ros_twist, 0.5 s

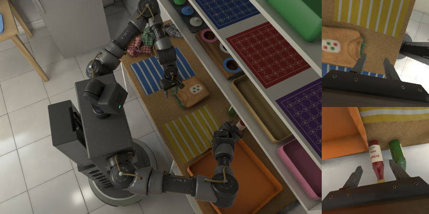R 700 -146 955, 76 29 -58, -35 94 0, 78. L 415 148 990, 2 -20 -98, -99 -17 1, 49. Base. Camera 129 -456 2175, 15 41 -90, 95 -30 2

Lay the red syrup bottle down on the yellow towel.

right_twist: {linear: {x: 0.022, y: 0.010, z: -0.015}, angular: {x: 0.00, y: 0.00, z: 0.00}}
right_gripper: {position: 0.075}
left_twist: {linear: {x: 0.000, y: 0.000, z: 0.000}, angular: {x: 0.00, y: 0.00, z: 0.00}}
left_gripper: {position: 0.049}
cmd_vel: {linear: {x: 0.000, y: 0.000}, angular: {z: 0.000}}
